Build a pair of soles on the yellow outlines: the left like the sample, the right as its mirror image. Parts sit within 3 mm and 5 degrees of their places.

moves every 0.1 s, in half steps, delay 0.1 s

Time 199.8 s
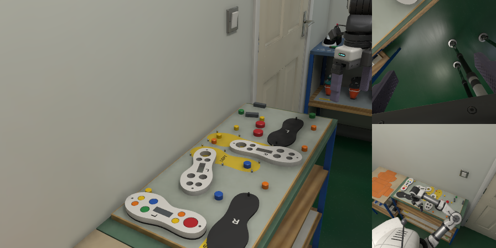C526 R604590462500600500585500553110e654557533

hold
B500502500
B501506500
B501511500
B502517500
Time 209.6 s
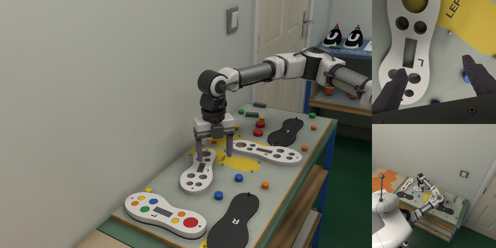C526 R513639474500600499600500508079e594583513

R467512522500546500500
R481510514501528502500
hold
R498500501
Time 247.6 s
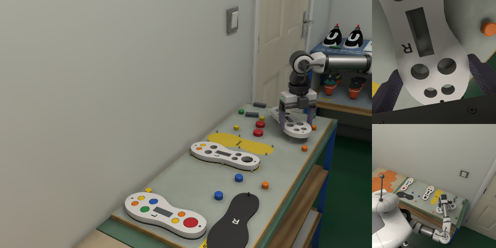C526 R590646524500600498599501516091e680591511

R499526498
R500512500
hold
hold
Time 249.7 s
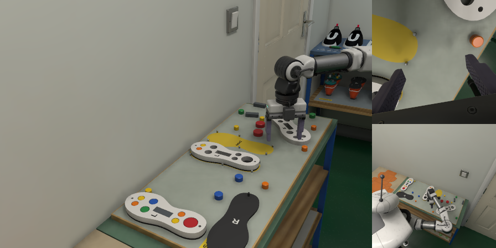C526 R570639491500600499600500498087e652582521

R440500405498516501500
R439500404500516500500
R439500404500516500500
R439500404501516502500
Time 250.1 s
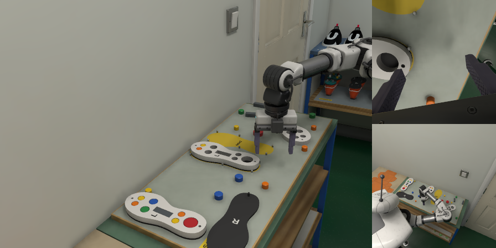C526 R558639471501600499599499486087e629578522

R440500405499516503500
R440500405498516501500
R441500403498516501500
R441500403500516500500
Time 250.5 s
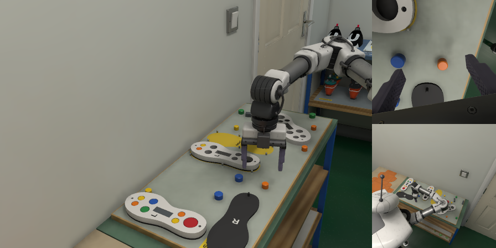C526 R545639451501600499597499475087e604575516

R440498405500516500500
R440500405498516501500e396500441
R440504405498516501500e403502437
R445508409498516501500e410508433
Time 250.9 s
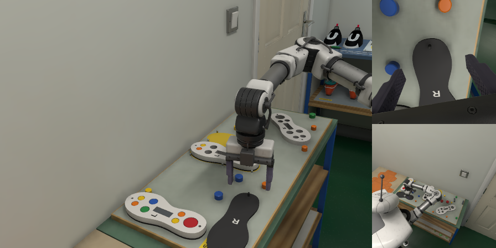C526 R533639431501600499593499463087e582574504

R456510428501512502500e435502446
R470510450501508502500e455506460
R484506477e479504480
Re495502496
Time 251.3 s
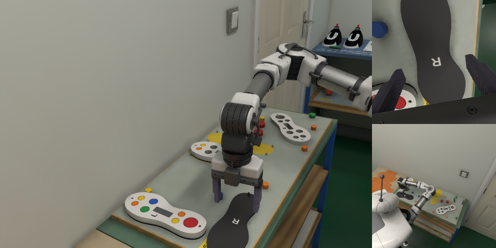C526 R525641418501600500590499456087e571575495

hold
hold
R500500500
hold
R500508500
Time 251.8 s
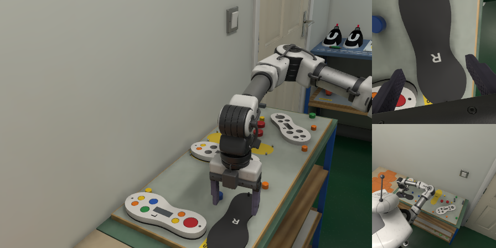C526 R525641417500600499590499456087e571575495

R499524498
R501538497
R499542498498500501500
R500538500
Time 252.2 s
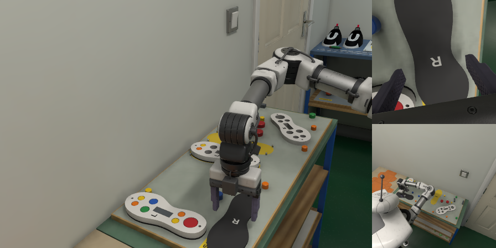C526 R525648417500600499590499456087e570578495

R500530500
R502520499500500500460
R500510500500500500460
R500502500500500500460
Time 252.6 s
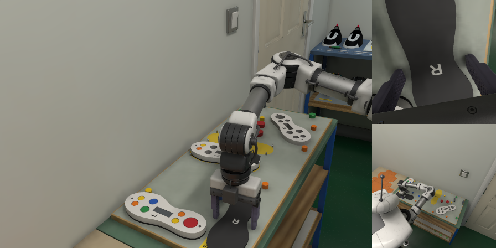C526 R525652417500600499590499456087e570580495

hold
R500500500500500500471
hold
R500490500
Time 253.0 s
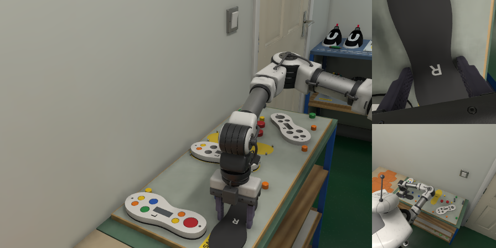C526 R525652417500600499590499456059e570581495

R500470500
R500450504500504500500
R501438513500508500500
R506448541500520500500
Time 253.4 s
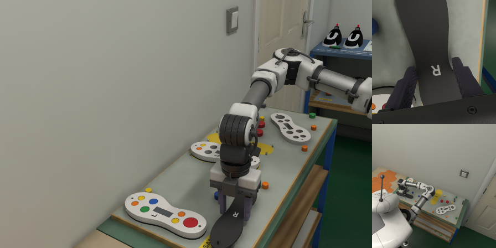C526 R525644418500600499589499454051e572576496

R513472576500536500500
R517492602500550500492
R518498611500554500500
R519500612500554500500
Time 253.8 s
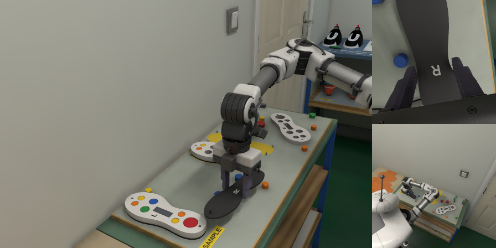C526 R528640437500600498570499429050e586573506

R519500612502554499500
R519500612502556499504
R519500612502556499500
R519500612500554500500
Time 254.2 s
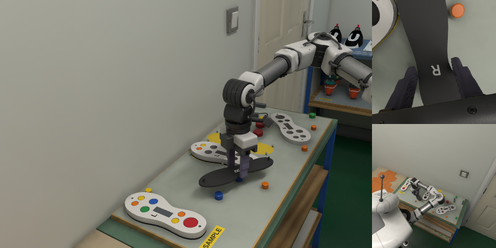C526 R532640460500600499537499407049e603571515

R517500613500554500500
R517498613500554500500
R518498611500554500500
R518500611500554500500
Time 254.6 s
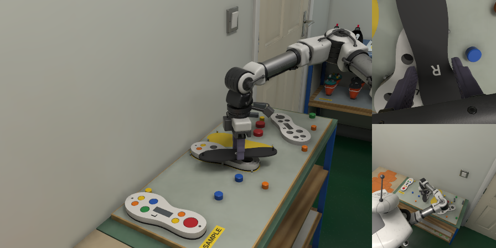C526 R535640483499600499498499400050e618571519

R519502612502556499500
R518506611502554499500
R519512608500552500500
R517518593500546500500
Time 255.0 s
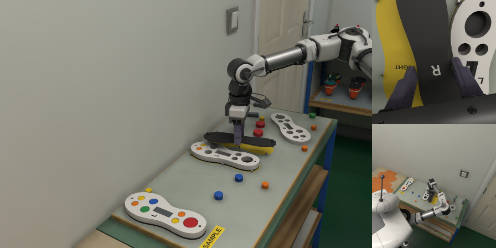C526 R539641506500600499460499408050e628571520

R512520570500534500500
R506514541502520499500
R503508517
hold
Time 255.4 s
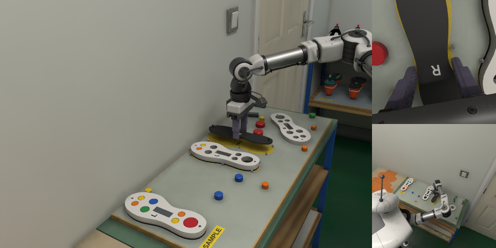C526 R541644516500600499445499417050e630572521

hold
hold
R499514498498496501500
R501526497498494501500
R502530499500494500500
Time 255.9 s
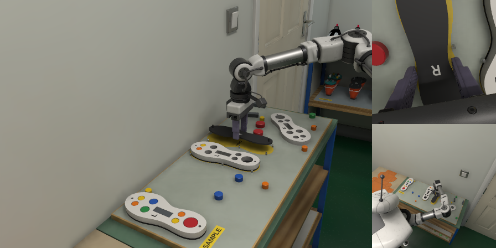C526 R541646516500600499446499416050e630574521

R500524500
R500520500501498502500
R500518500500498500527
R500512500
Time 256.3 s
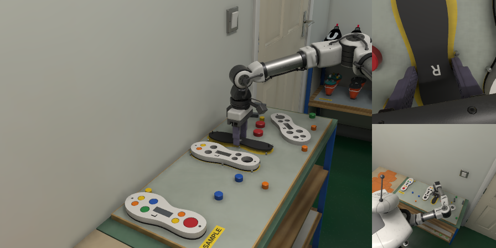C526 R541651516499600499448499414050e630576521

R500504500500500500500
hold
hold
hold
